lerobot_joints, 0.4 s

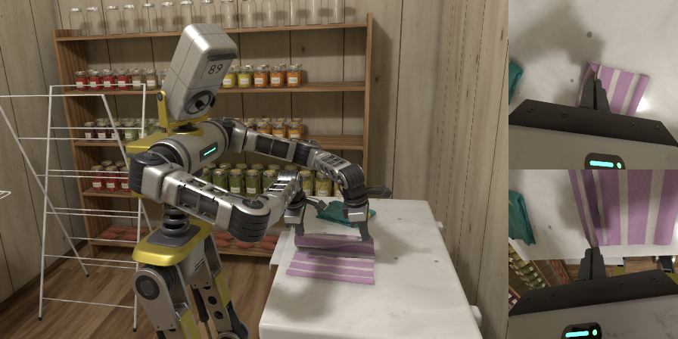R joints 75 12 -90 104 -108 66 -91, 353 106 939, 3 40 -91, 6 -91 -40, 2. L joints 73 17 -77 75 -124 98 56, 548 119 943, 18 24 -95, 7 -97 -23, 3. Torso joints 458. Base. Camera 678 -1101 1535, -35 89 -30, 94 35 -4
{"right_j1.pos": 75.1, "right_j2.pos": 12.2, "right_j3.pos": -90.5, "right_j4.pos": 103.7, "right_j5.pos": -107.5, "right_j6.pos": 66.3, "right_j7.pos": -91.3, "right_grip.pos": 2, "left_j1.pos": 73.3, "left_j2.pos": 17.5, "left_j3.pos": -77.0, "left_j4.pos": 74.6, "left_j5.pos": -124.3, "left_j6.pos": 98.2, "left_j7.pos": 55.9, "left_grip.pos": 2, "t1.pos": 458.2, "forward.pos": 0.0, "left.pos": 0.0, "turn_left.pos": 0.0}

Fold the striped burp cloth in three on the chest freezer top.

{"right_j1.pos": 75.0, "right_j2.pos": 8.1, "right_j3.pos": -90.6, "right_j4.pos": 100.8, "right_j5.pos": -106.9, "right_j6.pos": 65.9, "right_j7.pos": -93.6, "right_grip.pos": 4, "left_j1.pos": 72.4, "left_j2.pos": 23.2, "left_j3.pos": -76.2, "left_j4.pos": 79.4, "left_j5.pos": -123.8, "left_j6.pos": 99.3, "left_j7.pos": 58.4, "left_grip.pos": 4, "t1.pos": 458.2, "forward.pos": 0.0, "left.pos": 0.0, "turn_left.pos": -2.9}
